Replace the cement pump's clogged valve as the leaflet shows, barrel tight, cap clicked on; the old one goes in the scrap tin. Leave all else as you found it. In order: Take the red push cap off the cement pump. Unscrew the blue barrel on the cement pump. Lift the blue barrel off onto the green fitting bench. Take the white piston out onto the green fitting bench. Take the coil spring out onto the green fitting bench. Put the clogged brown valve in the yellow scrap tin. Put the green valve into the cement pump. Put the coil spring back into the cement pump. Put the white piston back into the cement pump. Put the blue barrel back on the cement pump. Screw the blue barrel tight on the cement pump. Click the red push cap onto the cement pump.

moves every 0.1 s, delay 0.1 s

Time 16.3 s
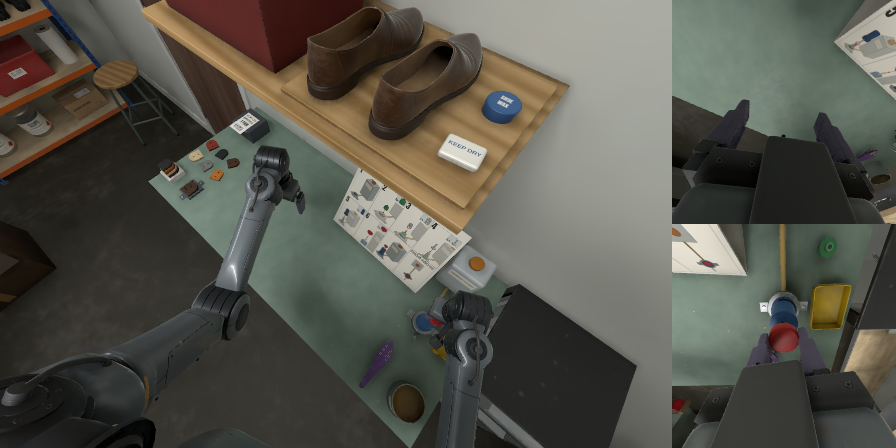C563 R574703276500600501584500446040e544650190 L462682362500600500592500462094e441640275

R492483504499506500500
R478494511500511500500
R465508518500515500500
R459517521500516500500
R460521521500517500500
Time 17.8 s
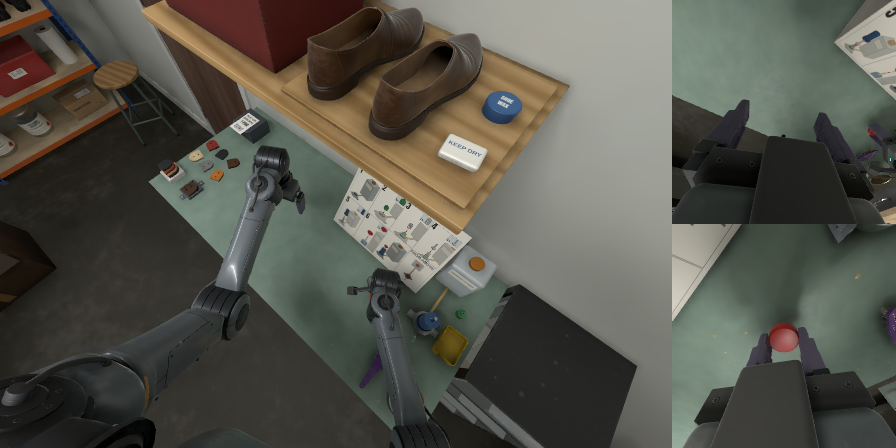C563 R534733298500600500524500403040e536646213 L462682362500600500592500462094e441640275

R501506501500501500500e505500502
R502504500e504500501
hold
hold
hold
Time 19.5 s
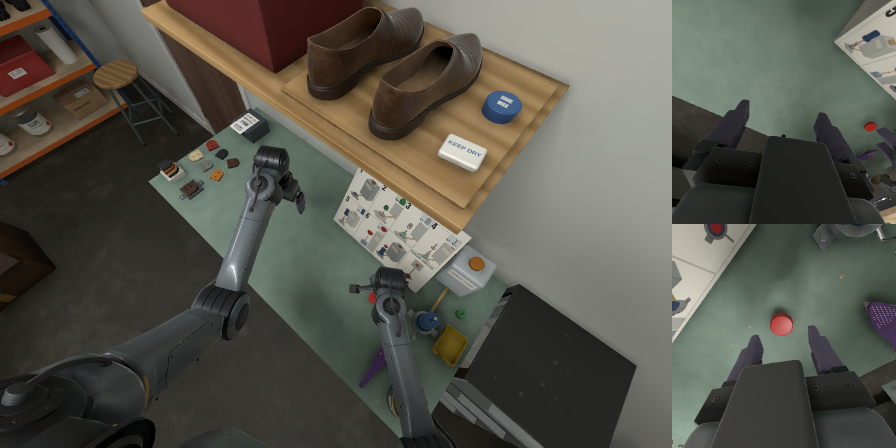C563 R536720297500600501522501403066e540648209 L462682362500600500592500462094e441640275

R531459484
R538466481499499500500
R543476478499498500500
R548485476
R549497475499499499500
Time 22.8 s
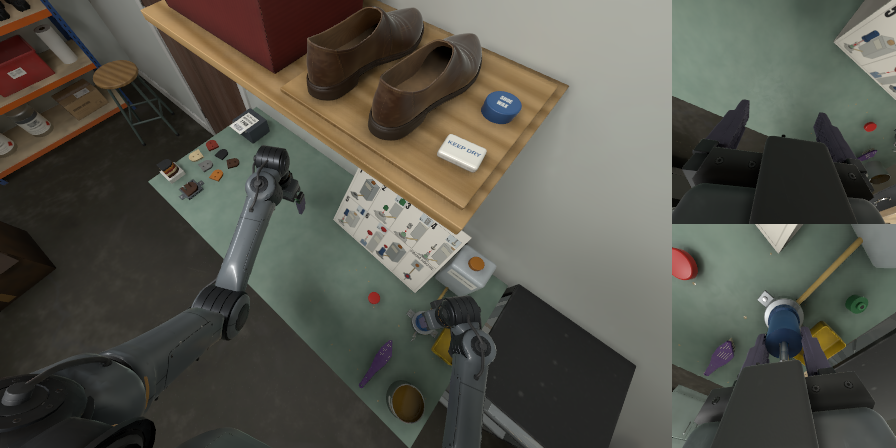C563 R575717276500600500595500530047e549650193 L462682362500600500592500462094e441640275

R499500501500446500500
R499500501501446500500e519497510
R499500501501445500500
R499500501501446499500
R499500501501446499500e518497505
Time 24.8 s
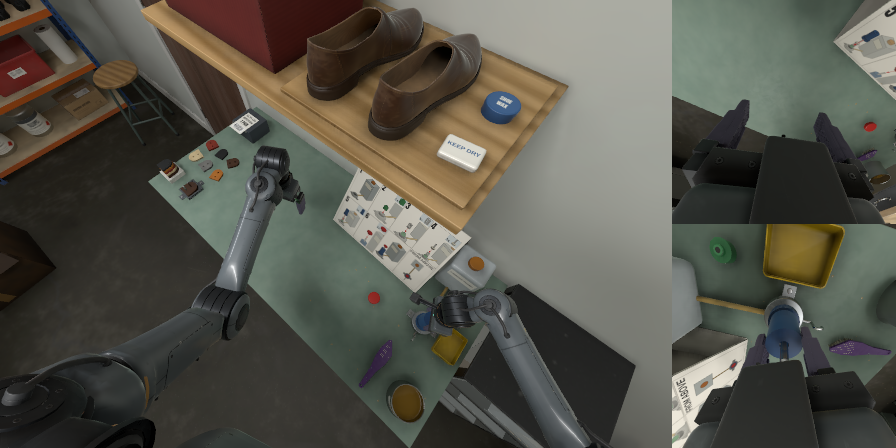C564 R575718267500600500478500403047e600630200 L462684351500600500593500463094e441642264

R498500501500481500500e520469524
R498500501500482500500e520461531
R498500501500482500500e515458535
R499500500500484499510e509460535
R500500500500490499500e503475523
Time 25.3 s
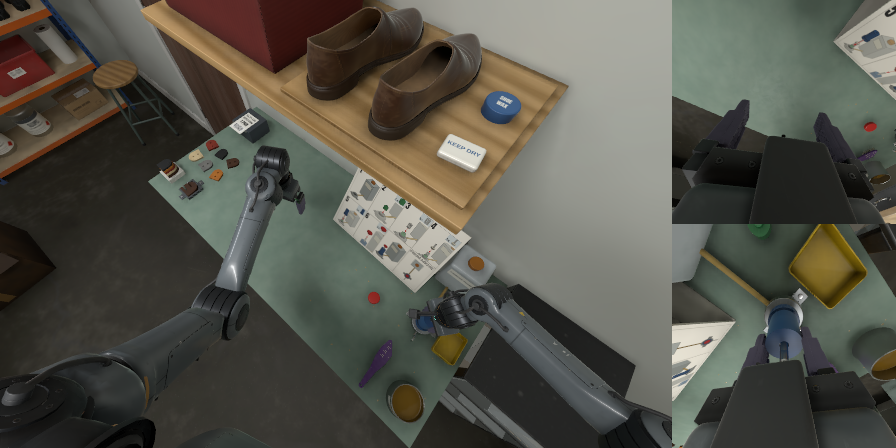C563 R574717277499600500518501402047e609610223 L462682362500600500592500462094e441640275

hold
hold
hold
hold
R500500500500504500500
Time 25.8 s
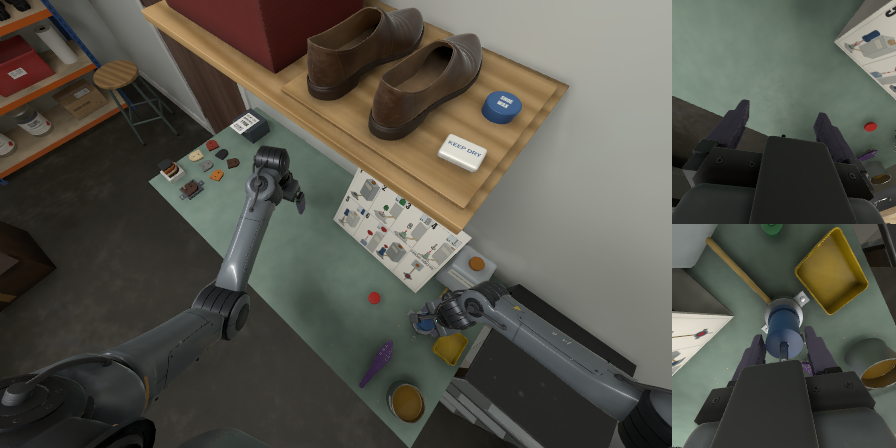C563 R574717277500600500527500404057e610603229 L462682362500600500592500462094e441640275

R500500500500523500500
R500500500500544500500
R500500500500553500500
R500500500500554500500
R501500500500555500500
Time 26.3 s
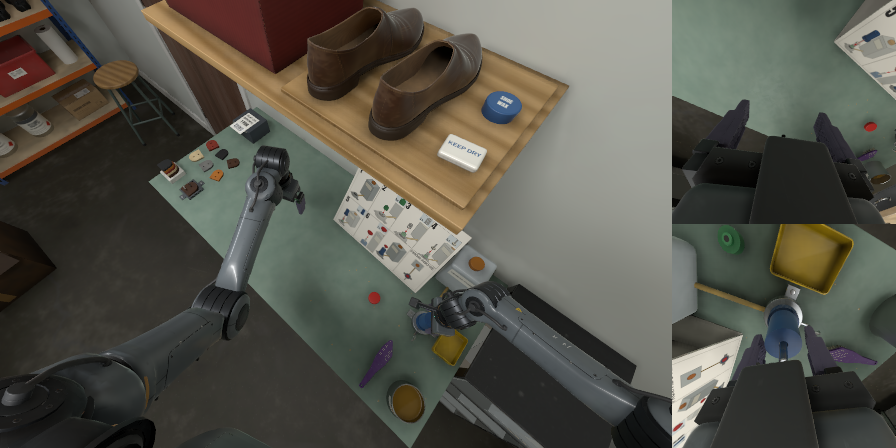C563 R574716277500600500472500404057e610607225 L462682362500600500592500462094e441640275

R500501500500555500500
R500501500500554500500
R500500500500554500500
R500500500500554500500
R500500500500554500500
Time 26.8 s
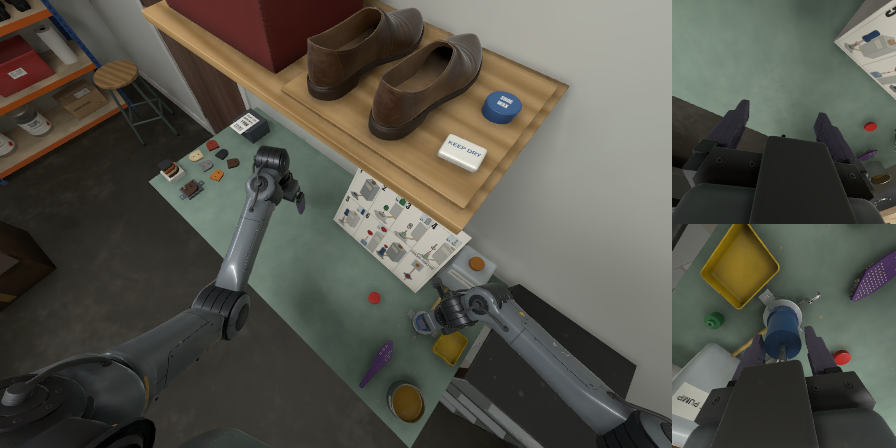C563 R574717277500600500403500477057e608613220 L462682362500600500592500462094e441640275

R500500500500554500500
R500500500500554500500
R500500500500555500500
R500500500500555500500
R500500500500554500500
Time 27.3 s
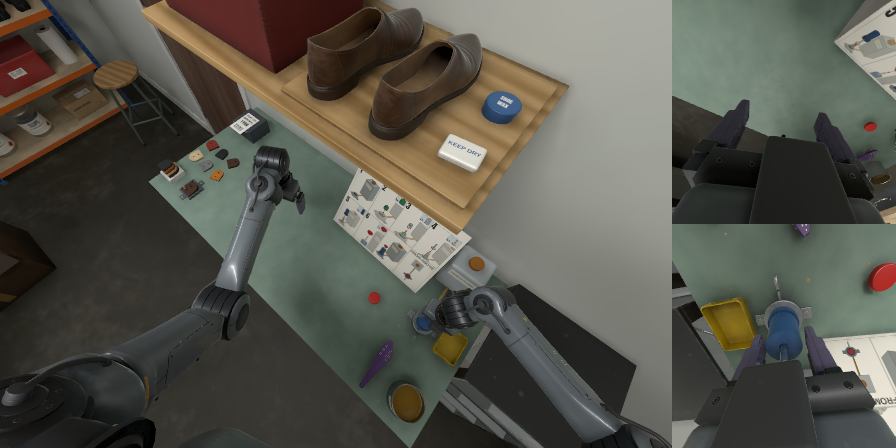C563 R574716277500600500431500573057e605620215 L462682362500600500592500462094e441640275

R500501500500554500500
R500501500499554500500
R500500500499554500500
R500500501500555500500
R500500500500555499500
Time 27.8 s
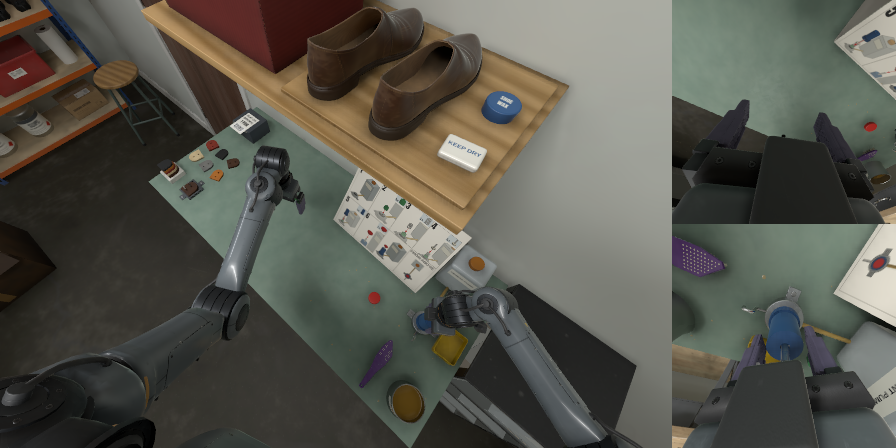C563 R574717277500600500528500596057e601626211 L462682362500600500592500462094e441640275

R500500500500554500500
R500500500500554500500
R500500500500554500500
R499500500500554500500
R500500500500554500500
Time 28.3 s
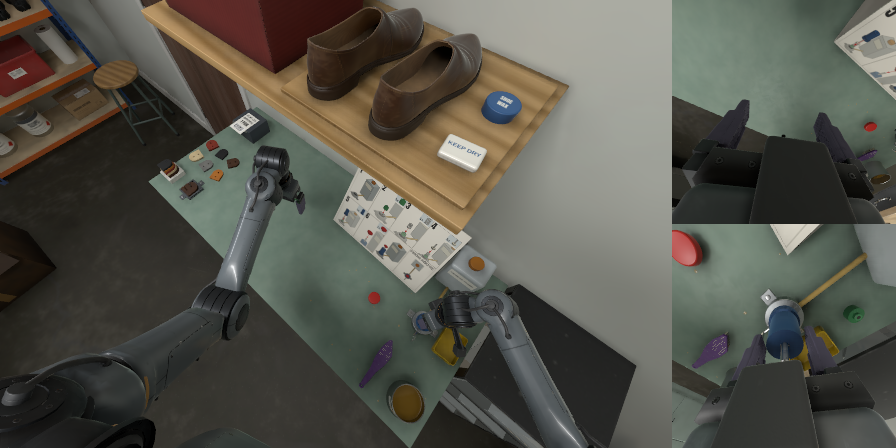C563 R574716277500600500597500523057e595632207 L462682362500600500592500462094e441640275

R500500500500554500500
R500500500500554500500
R500501500500554500495
R500501500499555500500
R500500500499551500500
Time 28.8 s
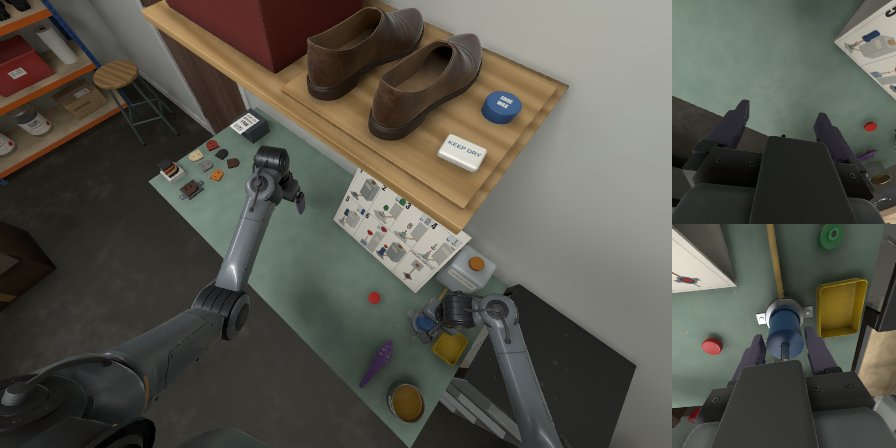C563 R574717277500600500569501428057e586638204 L462682362500600500592500462094e441640275

R500500500500531499500
hold
hold
R500499501500500500483
hold
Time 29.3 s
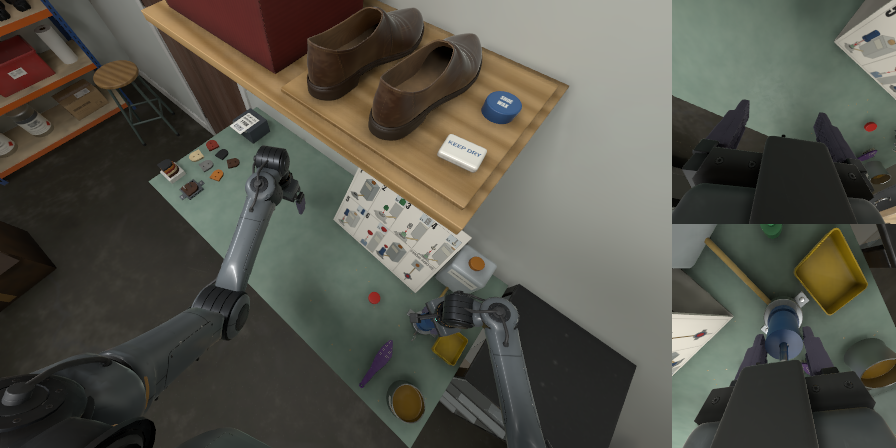C563 R574717277500600500527500404052e581641203 L462682362500600500592500462094e441640275

hold
hold
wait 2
R500499500500476500500
R500499500500453500500
R500499501500446500500
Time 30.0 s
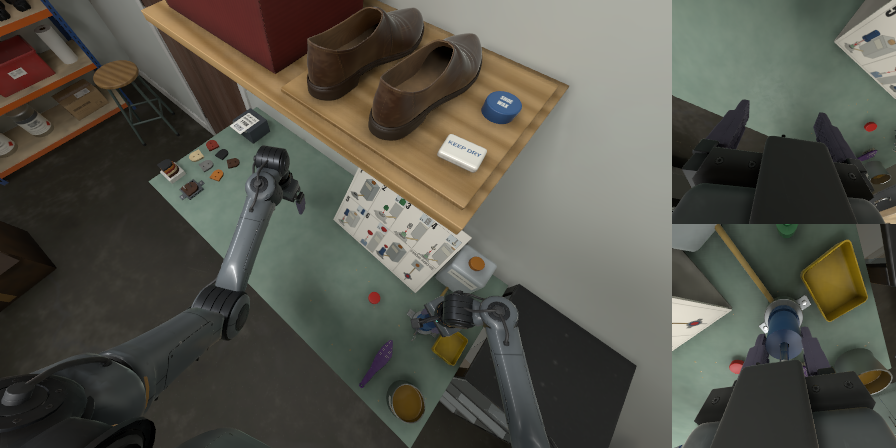C563 R574717277500600500550500413047e582640203 L462682362500600500592500462094e441640275

R500499501500446500500
R500499501500446501500
R500499501500446500500
R499499501500446500500
R499499501500446500500
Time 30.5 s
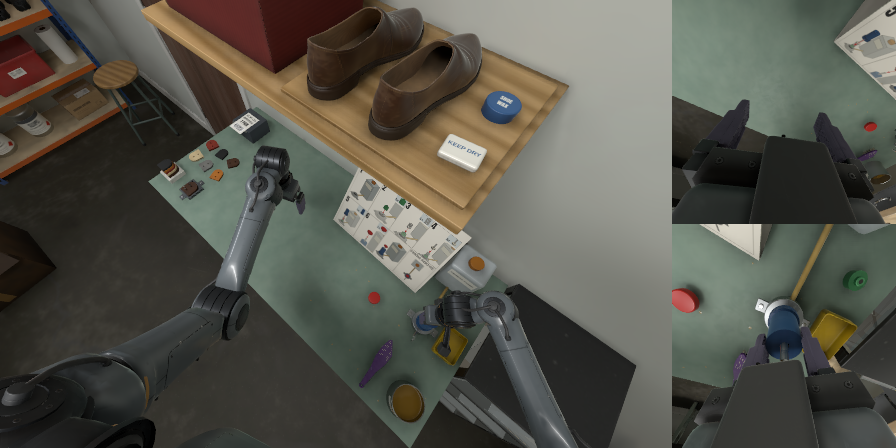C563 R575717277500600500600500499047e592634206 L462683362500600500592500462094e441640275

R499499501500446500500
R499499501500446500500
R499499501500445500500
R499499501500445500500
R498499501500445500500
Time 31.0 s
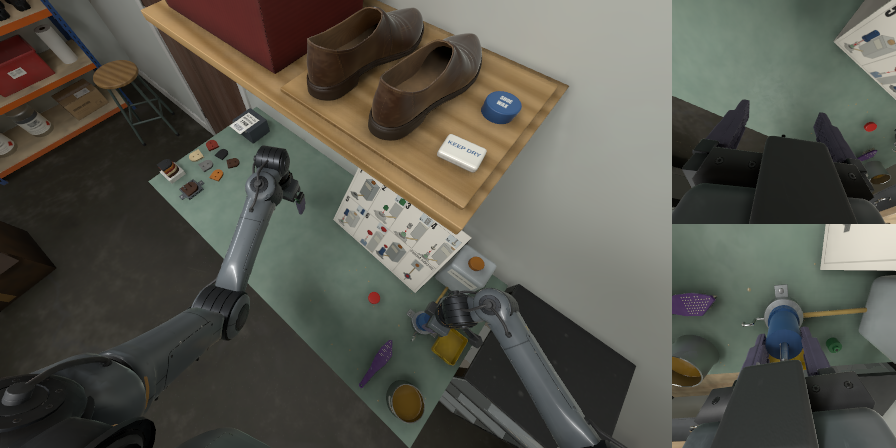C563 R575716277500600500551500586047e599628210 L462682362500600500592500462094e441640275

R498499500500446500500
R498499500500446500500
R498499500500446500500
R498499500500445500500
R498499500500445500500
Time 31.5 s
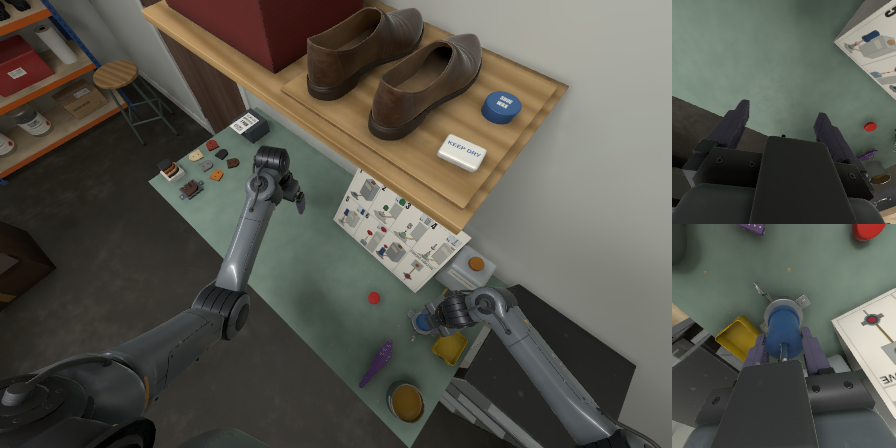C563 R575716277500600500451500587047e604622214 L462682362500600500592500462094e441640275

R499499499500446500500
R499499499500445500500
R499499499500445500500
R499499499500446500500
R499499499500446500500
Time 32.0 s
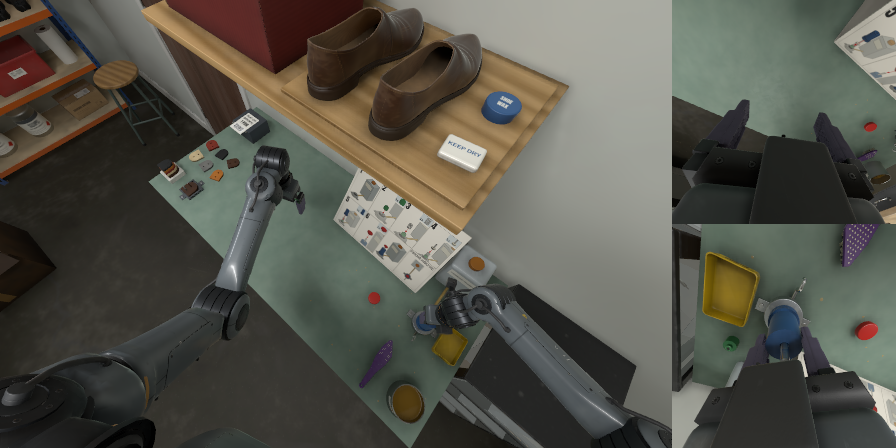C563 R575716277500600500400500501047e608615218 L462682362500600500592500462094e441640275

R499499499500445500500
R500499499500445500500
R500499499500446500500
R500499499500446499500
R500499499500445499500
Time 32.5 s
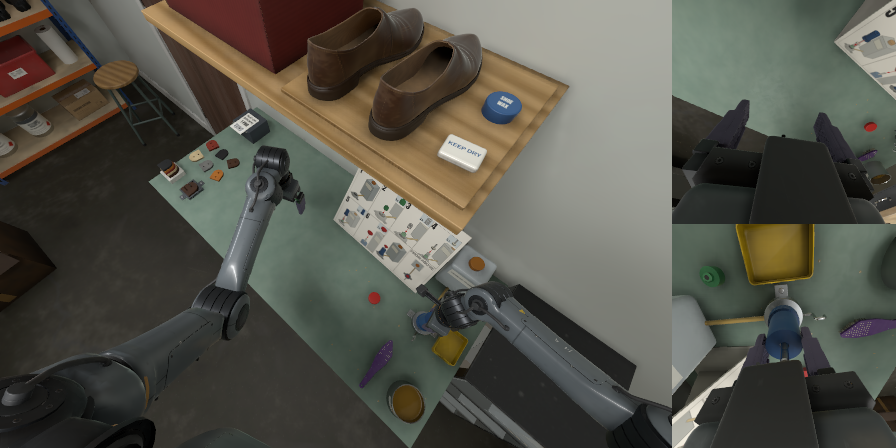C563 R574716277500600500449500414047e610609223 L462682362500600500592500462094e441640275

R500499500500445500500
R500499500500449500510
R500499500500469500500
hold
hold
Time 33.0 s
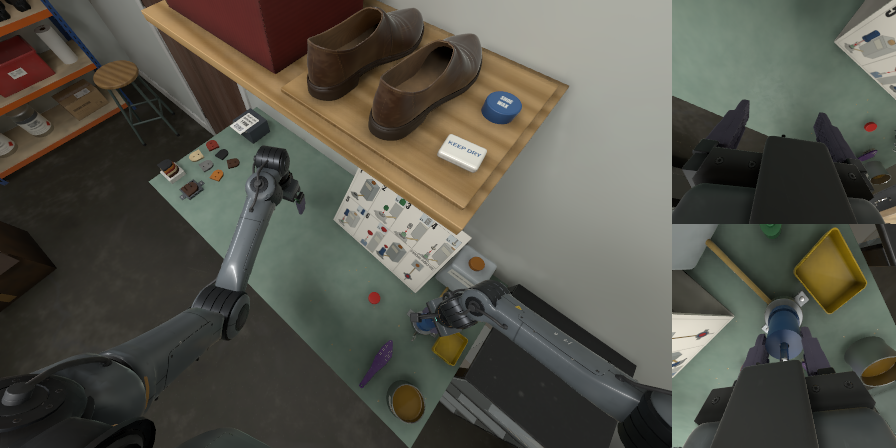C563 R574716277500600500527500404056e611603228 L462682362500600500592500462094e441640275

hold
R500500500500500500500
R500500500500504500500
R500500500500523500500
R500500500500544500500
R500501500500553500500
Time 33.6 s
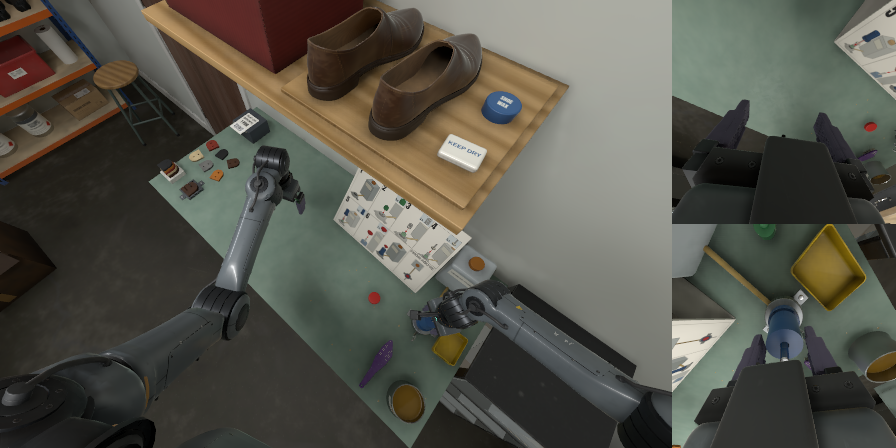C563 R574716277500600500512500401057e611604227 L462682362500600500592500462094e441640275

R500501500500554500500
R501500500500554499500
R501500500500554500500
R500500500500555500500
R500500499500555500500
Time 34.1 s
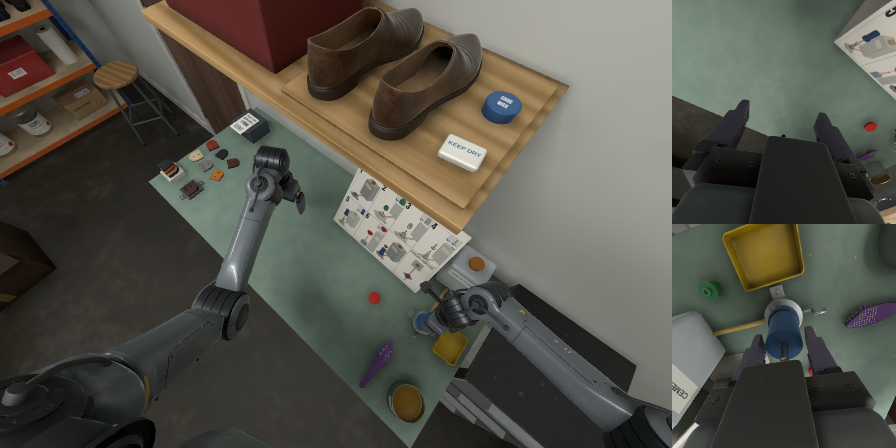C563 R574716277500600500421500439057e609611222 L462682362500600500592500462094e441640275

R499500500500554500500
R500500500500554500500
R500500501500554500500
R500500500500554500500
R500500500500555499500
